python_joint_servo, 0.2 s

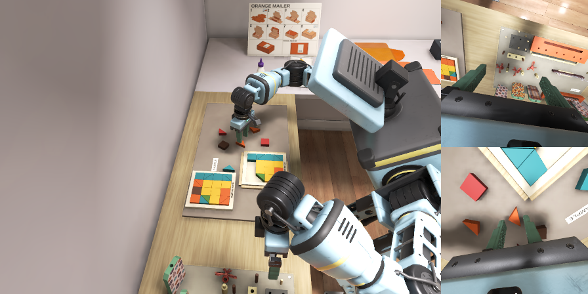R joints 111 39 -79 92 83 -95 82, 560 -218 865, 0 0 -100, 50 86 0, 36. L joints 160 66 -100 93 108 -116 30, 451 435 1124, 0 0 -100, 0 100 0, 110. Torso joints 359. Base. Camera 502 810 1831, 11 -70 -70, -99 -11 -4
right.servo_j([1.933, 0.684, -1.376, 1.603, 1.443, -1.662, 1.428])
right.gripper.move(0.036)
left.servo_j([2.800, 1.155, -1.741, 1.621, 1.889, -2.022, 0.517])
left.gripper.move(0.110)
torso.move(0.359)
base.move(0.000, 0.000, 0.000)

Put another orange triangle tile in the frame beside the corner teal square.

right.servo_j([1.915, 0.689, -1.380, 1.590, 1.428, -1.643, 1.410])
